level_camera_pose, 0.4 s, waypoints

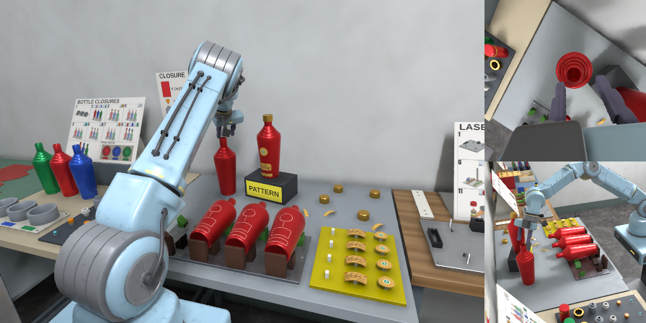R -101 261 1034, -19 89 43, 91 0 41, 42. Base. Camera 500, -3 34 94, 100 8 0
R475565509481589543591500541042 B500500500

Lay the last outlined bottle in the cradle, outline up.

R472572512
